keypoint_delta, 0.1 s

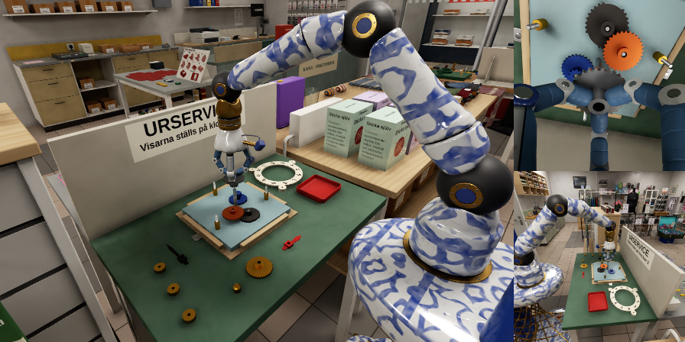R -77 414 701, 0 100 -1, -87 -1 -49, 14, tips 0 -15 132, 13 7 132, -13 7 132. Base. Camera 549, -1 49 87, 100 2 0

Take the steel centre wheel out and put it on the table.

R497495482487501496511501510t500511492i484491488m516491487 B500500500
